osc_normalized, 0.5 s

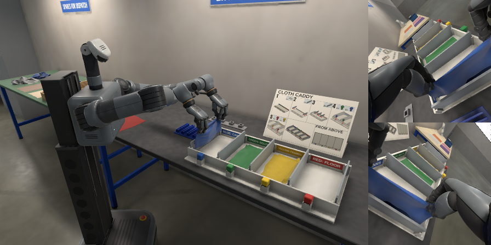R 549 21 158, 0 -1 -100, 80 -60 0, 0, tips 14 44 122, 24 54 126, 6 58 124, -13 50 121. L 656 167 158, 0 0 -100, -79 61 0, 0, tips 15 -41 122, 24 -53 126, 6 -58 123, -13 -48 121. Base. Camera 514 -1097 728, -4 90 -43, 100 3 -4

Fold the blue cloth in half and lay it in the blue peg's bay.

[-0.015, 0.014, -0.080, 0.000, 0.000, 0.000, 1.00, 0.000, 0.000, 0.000, 0.000, 0.000, 0.000, 0.000, 0.000, 0.000, 0.000, 0.000, 0.000, -0.019, 0.018, -0.080, 0.000, 0.000, 0.000, 1.00, 0.000, 0.000, 0.000, 0.000, 0.000, 0.000, 0.000, 0.000, 0.000, 0.000, 0.000, 0.000, 0.000, 0.000, 0.000]
